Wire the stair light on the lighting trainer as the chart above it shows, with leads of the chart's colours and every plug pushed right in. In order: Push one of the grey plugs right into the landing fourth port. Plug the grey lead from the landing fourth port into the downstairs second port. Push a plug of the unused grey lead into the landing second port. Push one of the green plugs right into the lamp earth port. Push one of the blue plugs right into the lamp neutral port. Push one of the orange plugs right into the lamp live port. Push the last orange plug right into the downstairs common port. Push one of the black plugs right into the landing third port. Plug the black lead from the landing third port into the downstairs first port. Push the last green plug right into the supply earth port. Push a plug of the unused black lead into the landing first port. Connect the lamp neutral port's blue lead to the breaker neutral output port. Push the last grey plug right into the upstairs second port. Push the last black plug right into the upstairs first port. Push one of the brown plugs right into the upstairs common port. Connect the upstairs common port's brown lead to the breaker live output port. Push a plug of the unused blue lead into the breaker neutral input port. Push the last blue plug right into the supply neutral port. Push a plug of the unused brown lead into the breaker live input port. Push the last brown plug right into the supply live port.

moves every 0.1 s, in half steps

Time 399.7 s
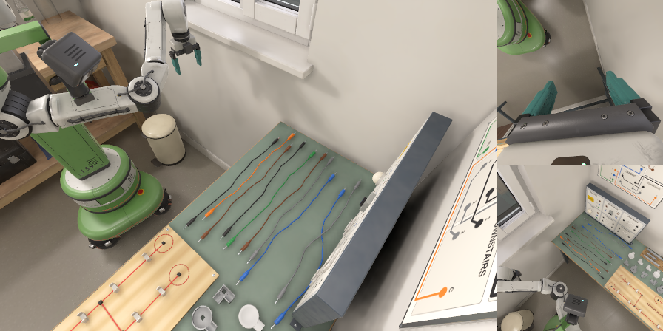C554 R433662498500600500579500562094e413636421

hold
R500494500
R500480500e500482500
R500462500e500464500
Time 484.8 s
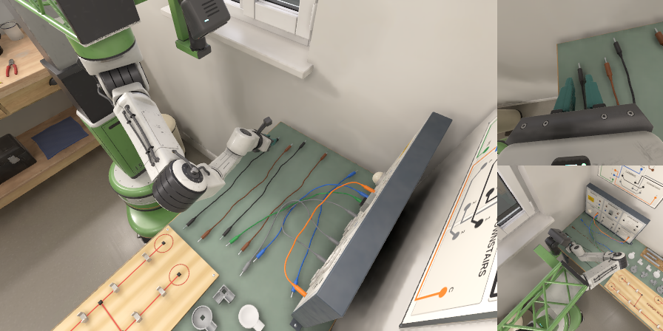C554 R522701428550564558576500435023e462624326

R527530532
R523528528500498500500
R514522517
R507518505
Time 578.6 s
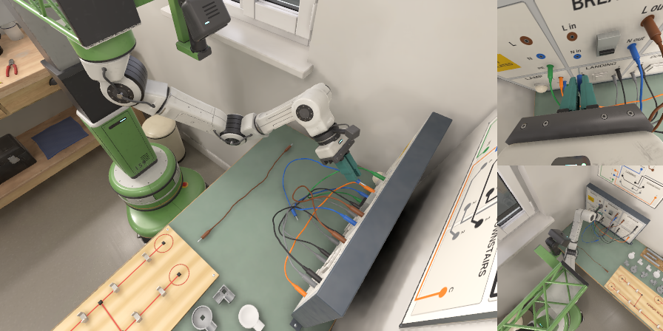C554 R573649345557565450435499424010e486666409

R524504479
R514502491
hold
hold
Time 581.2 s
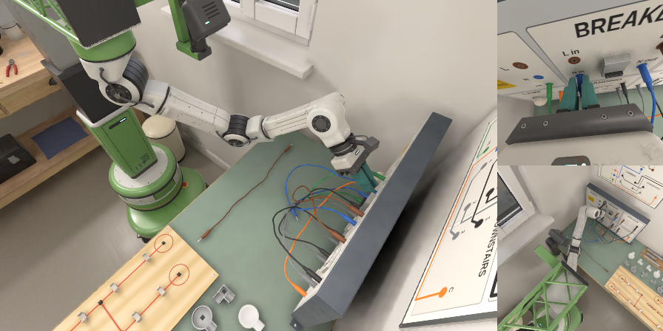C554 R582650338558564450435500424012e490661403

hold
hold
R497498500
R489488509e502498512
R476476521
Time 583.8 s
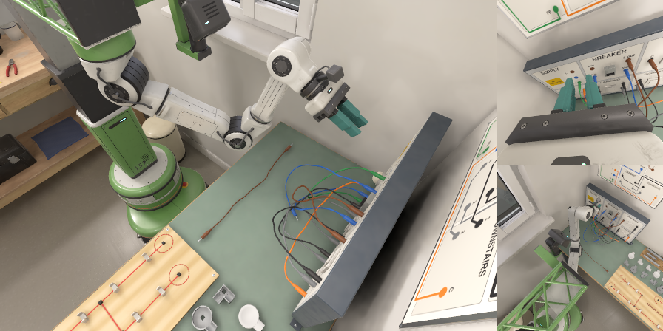C554 R566610357576546453441517421023e490659398

R503426526496490480500e501484433
R502438530496488483500e498484429
R500450534497486487500e495484426
R500466537495486491500e490484422
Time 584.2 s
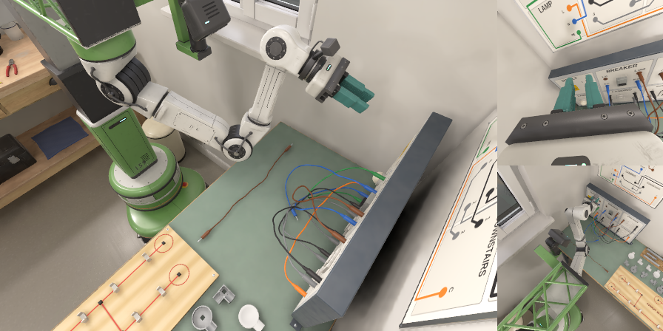C554 R567597362583535457448522417023e490655383

R498482538495486494500e484484422
R497500539494486500500e478484422
R494520536495486507500e474484423
R493538532496488511500e470484424
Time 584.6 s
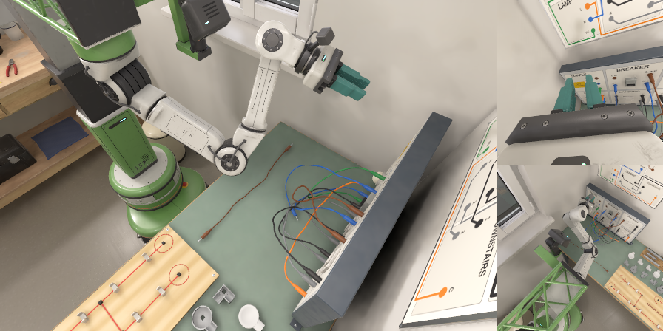C554 R566596371588533465458519411023e486652367

R491554523497490515500e467486426
R489568517497492518500e463488432
R483578511498494520500e460488434
R480584504498498523500e460490440
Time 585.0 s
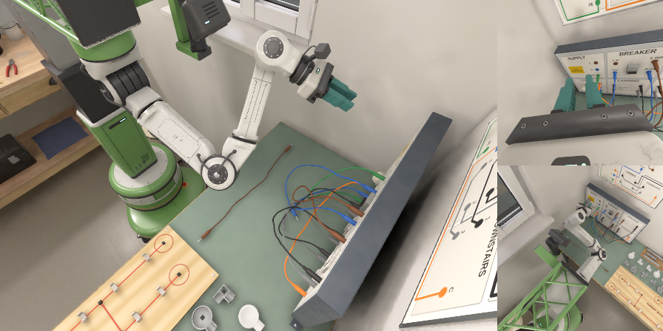C554 R564610375585542469461512409023e478649352

R476586497499500524500e461490447
R472584492501500523500e461492454
R471578490500500521500e462494458
R471572488501502520500e468494465
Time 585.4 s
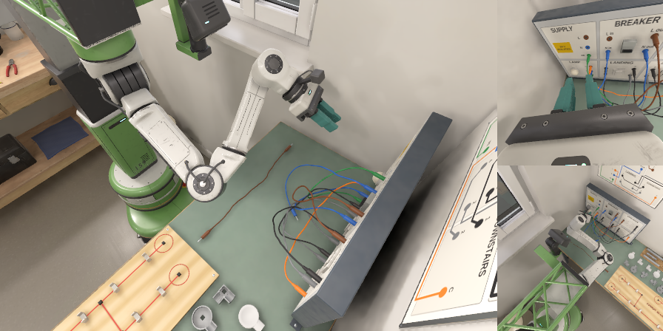C554 R558628374577555468459504409023e470648342

R473562489501502517500e471496472
R475548489502502514500e479492478
R482534491501502510500e484494484
R489522496501502507500e492496491
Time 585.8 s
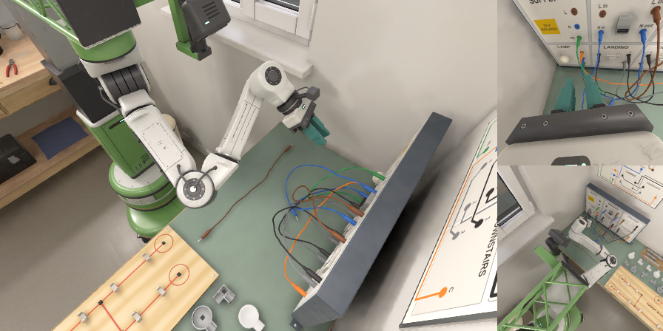C554 R553639372570563467457501410023e465647336

R496510498
hold
hold
hold
R498500501
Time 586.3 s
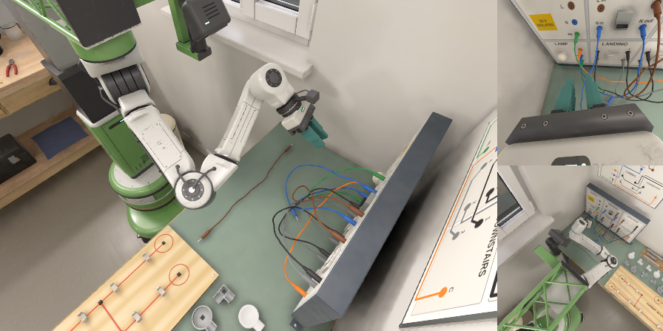C554 R553640372569564467457500410023e465647336

R500504506
R500512516501502502500e506490500
R500524528503504503500e510478497
R500538537504506505500e513474497
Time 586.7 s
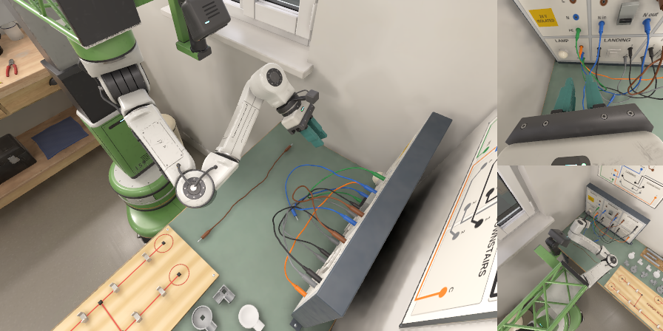C554 R553643375568565467456501410023e466645336

R496552542505508503500e516470497
R491564545507510505500e517462496
R482574541505514506500e521460500
R475582532504518507500e523456502
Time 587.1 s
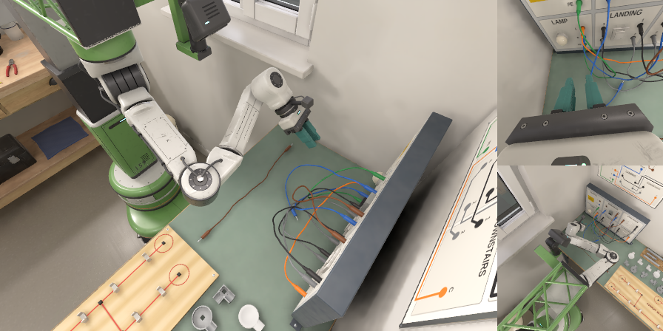C554 R551656384563569464449502414023e469637336

R469590519502522506500e523446499
R463592500501526504500e521446500
R456588482500528503500e517444499
R453580466498530501500e516444500
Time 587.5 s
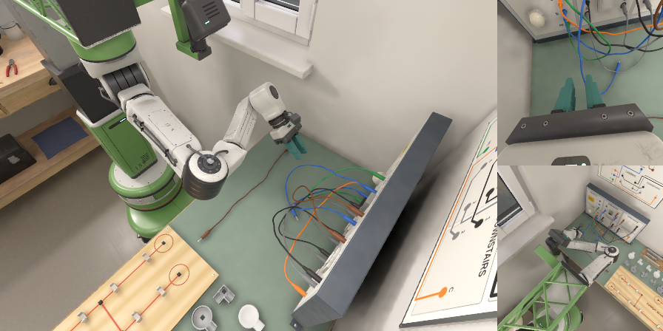C554 R543675384554571454434501425023e474626336

R453570453496530501500e514446501
R455558446493530498500e515452506
R458546444493528495500e512458505
R463534447493524495500e505466503
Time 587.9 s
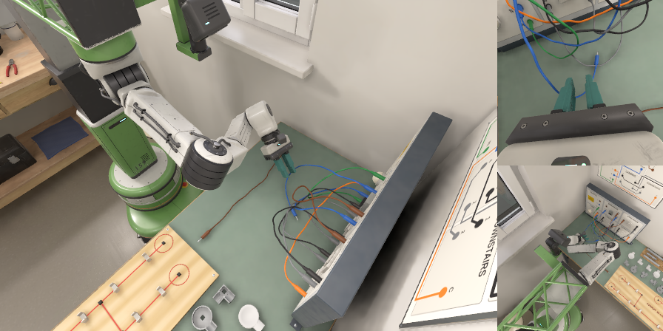C554 R534689373543567440419500441023e477616336

R470522455495520497500e505472503
R479512466496514495500e505480503
R489508481499508498500e499494498
R496498493e499494498
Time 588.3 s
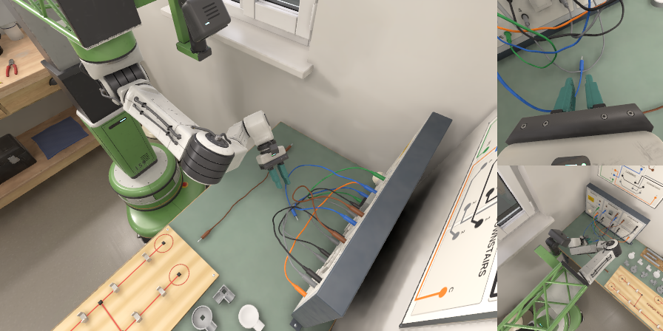C554 R529692366539564434414500450023e477612337

hold
hold
hold
R505508490500498500504
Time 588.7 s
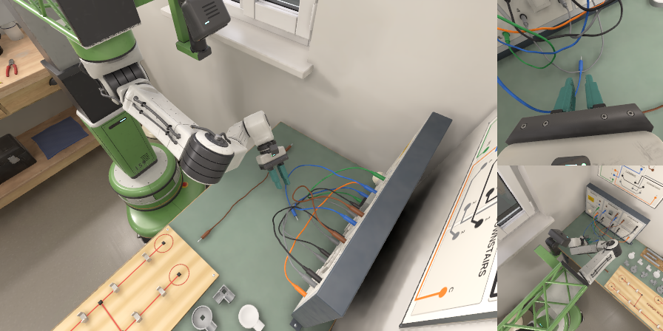C554 R529692366538565434413500450023e477612337

R513520476
R522538455500496500500
R532550442500494500500e475530479
R533550440500494500500e467550476
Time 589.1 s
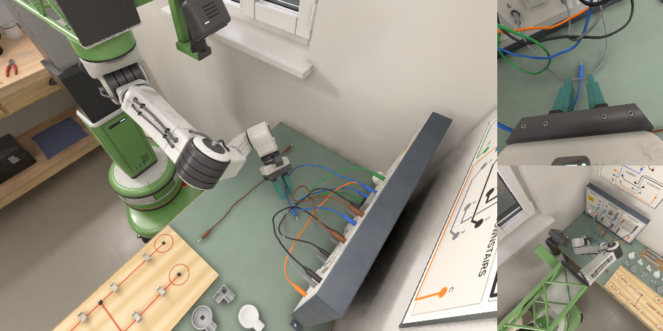C554 R534699357540565435415500448027e474615334

R528542450e457566474
R520534465e460566481
R513526478e471554490
R506514492e487528498
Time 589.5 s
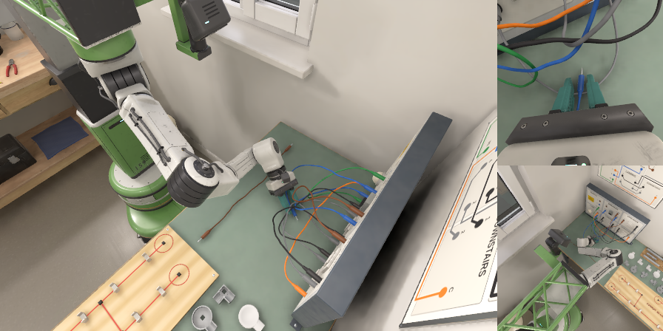C554 R538707349541565435415500447027e467628330

Re497508500
hold
R500500500500500500490
R499500498500500500490
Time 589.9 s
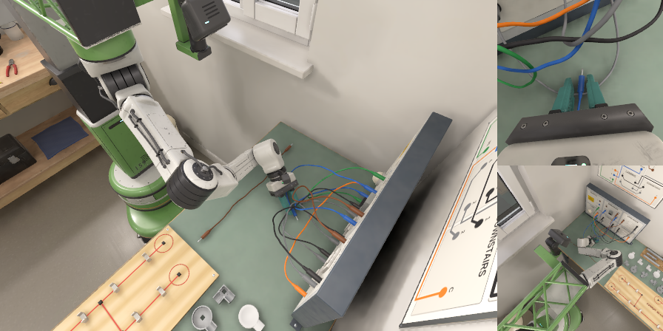C554 R539708349541564435416500447027e466629330

R499500498500500500490
R500502500500500500490
R500500500500500500483
hold
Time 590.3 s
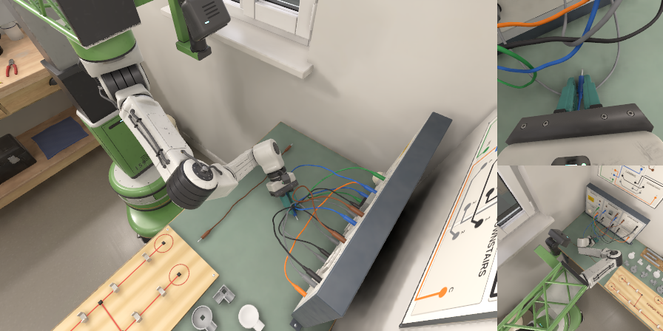C554 R539708349541564435416500446017e466629330

hold
hold
hold
hold
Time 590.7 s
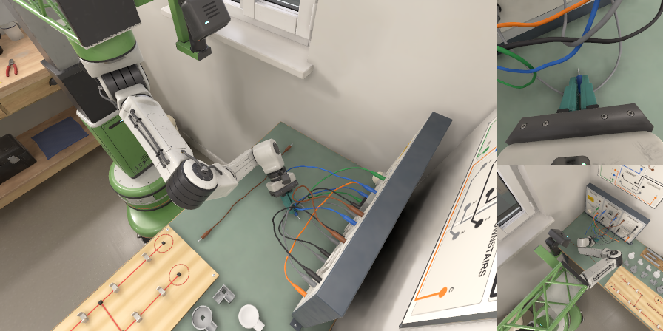C554 R539708349541565436416500446010e466628330

hold
hold
hold
hold
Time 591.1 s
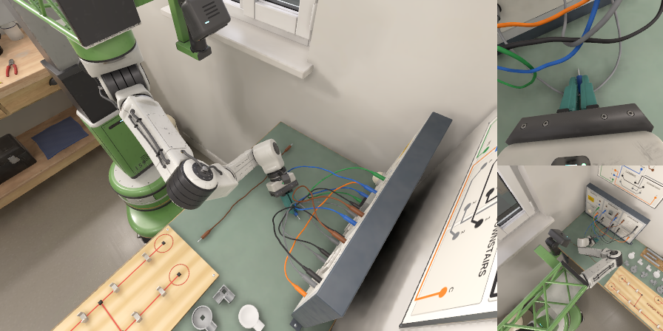C554 R539708349541564435416500446010e466628330

hold
R497486505
R492468515
R482444541500498500500
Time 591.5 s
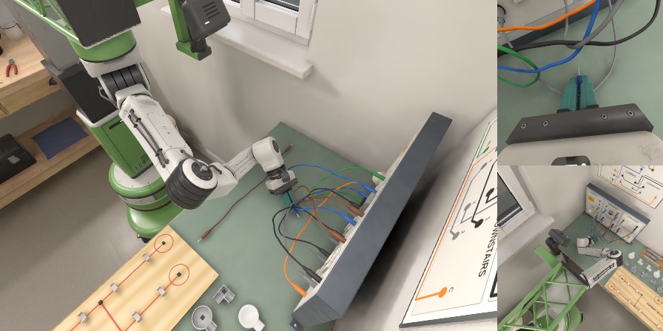C554 R538705350541565436416500446010e466627330

R477428566500494500500
R482410581500490500500
R490396579498490501500
R507386564498488501500
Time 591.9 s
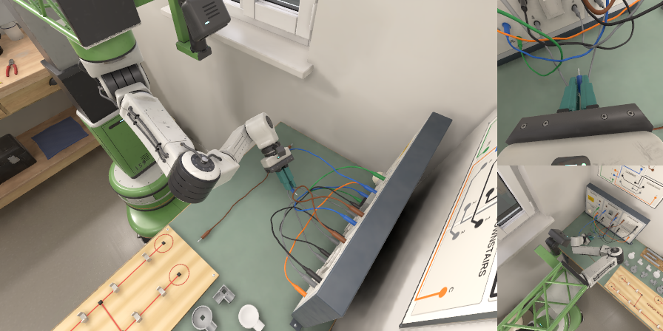C554 R534687365545564438419500441010e470620331

R525372545500486500500e515426506
R541370523500484500500e506412500
R553372516500484500500
R570384506500484500500
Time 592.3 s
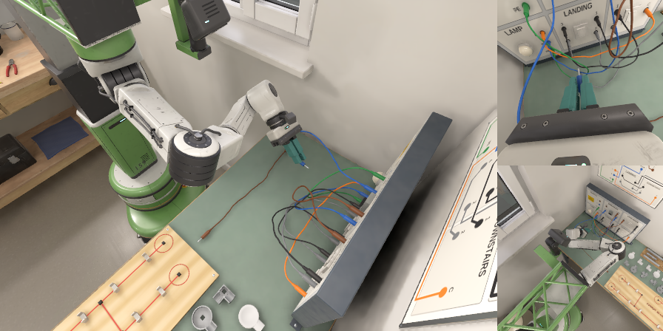C554 R542660372551564443426500433010e472603332

R590398498500486500500
R611428485500488500500
R624456476500490497500
R624480464500492497500e526498525
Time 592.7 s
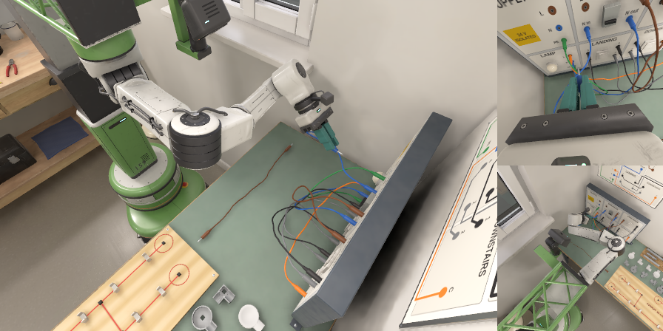C554 R564644369556565448432499427010e475595336

R614492456500492497500e528506526
R592502451e524512522
R568510453e514512514
R544510465e511512509
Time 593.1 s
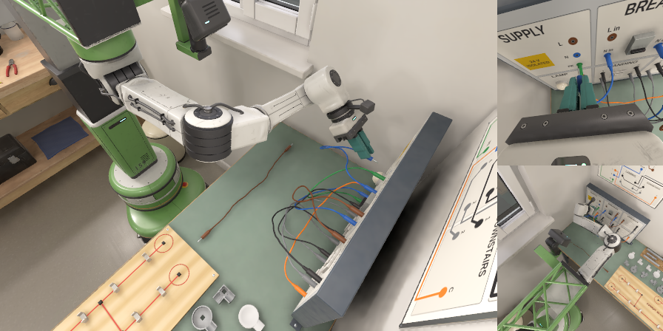C554 R584643360558564450435500424010e480596341

R526508478
R511506491
R502504496
hold
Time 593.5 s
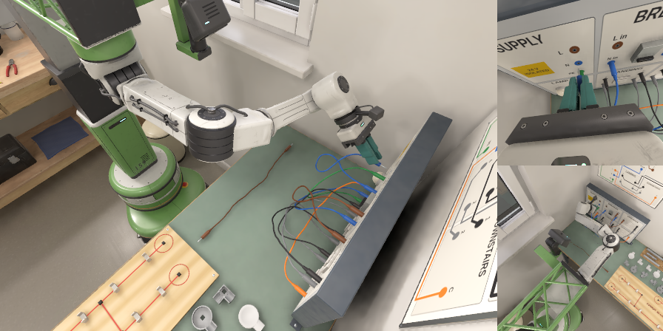C554 R588644357558564450435500424010e481598341

hold
R500500500
hold
hold
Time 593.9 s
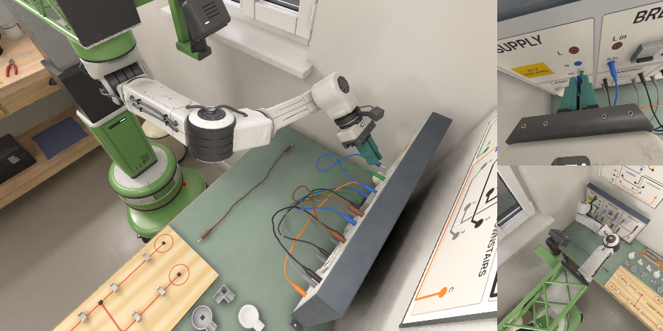C554 R588644357558564450435500424010e481598341

hold
hold
hold
R506498495
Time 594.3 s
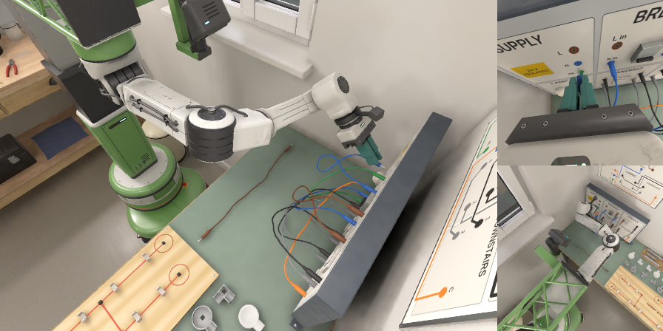C554 R588644357558564450435500424010e481598341

R511498488
R514500486
R515500487
R517500486
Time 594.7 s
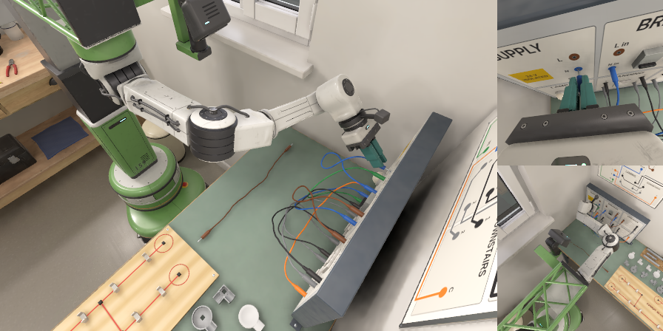C554 R591644354558564450435500424010e482599342

R520498483
R521498482
R521498482
R517498483
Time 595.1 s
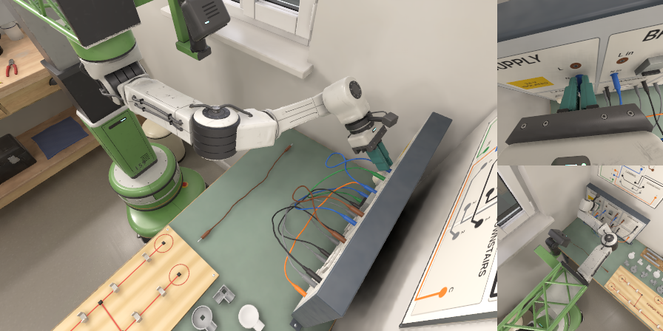C554 R594644352557565450434500424010e483599344

hold
R508498491
R503498497
R500498500
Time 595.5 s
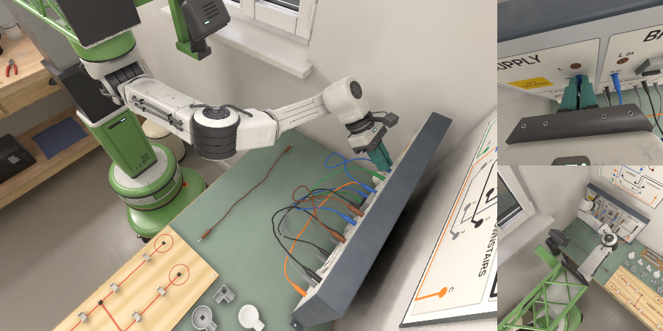C554 R594645352557565451435500424010e483599344

R498498501
hold
hold
R500498500498500501513
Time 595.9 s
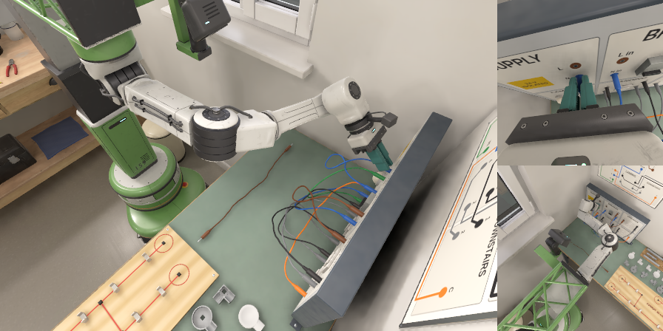C554 R594645352558565450435500424010e483600343

hold
R498498501499500498500
hold
hold
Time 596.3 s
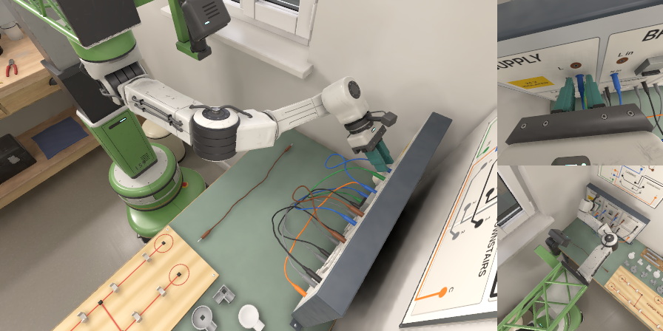C554 R593644352558564450435500424023e483599343

hold
R495494504
R486484512
R466474528
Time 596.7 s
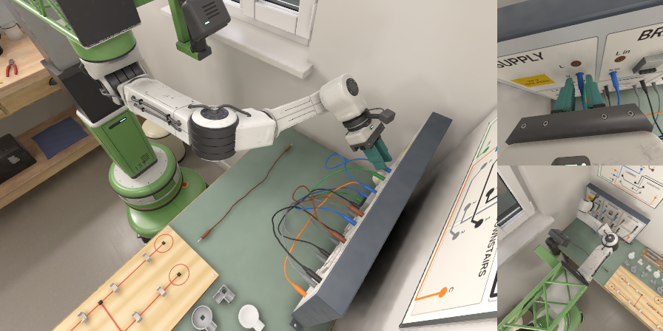C554 R591642354558564450435500424023e482599343

R443472551e483470486
R425492569500492500503e476478478
R415528579501480502500e466496466
R414560581501466502500
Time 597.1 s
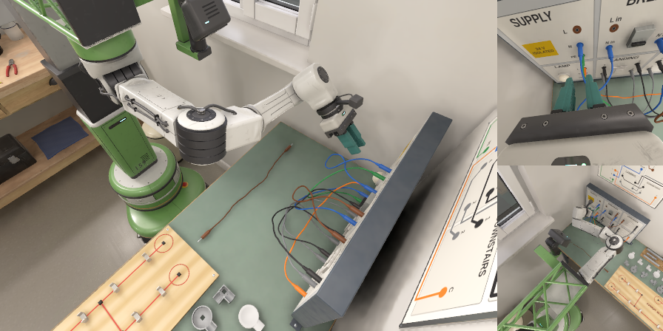C554 R576644368563564456443500418023e477595338

R416574581500452500500
R419582581500444500500
R419584581501440502500
R421586583501438502500
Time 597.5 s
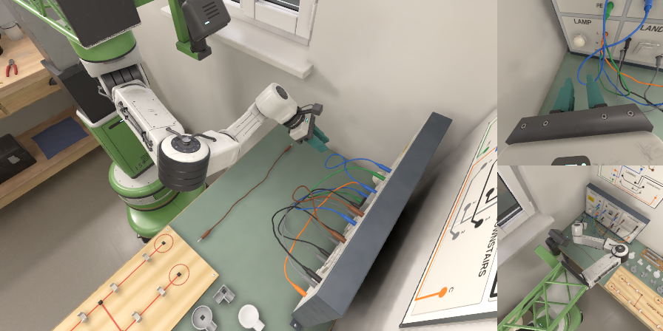C554 R559661385575564484479500402026e467604328

R419586581501436502500
R419588581500436500500
R421590583500438500500
R428590582501438502500
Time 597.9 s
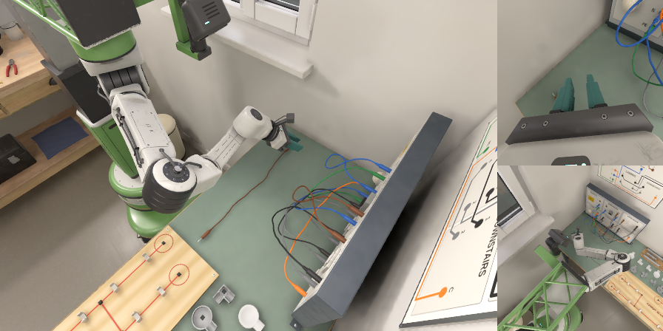C554 R542679402575564518524500403026e457617322

R435590578501436502500
R449584567500440500500
R466574552500450500500
R483558538501464502500
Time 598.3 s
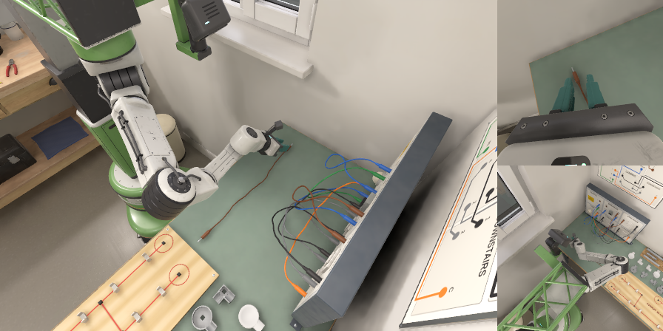C554 R533695415562564545559499419026e455626322

R497538521501480502500
R503522510
R504508505500496500500
R501502502
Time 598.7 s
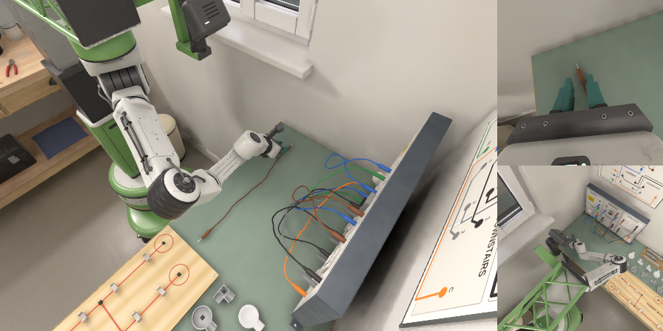C554 R533700417559564549564500423026e456629324

hold
hold
hold
R513512512
R528524524
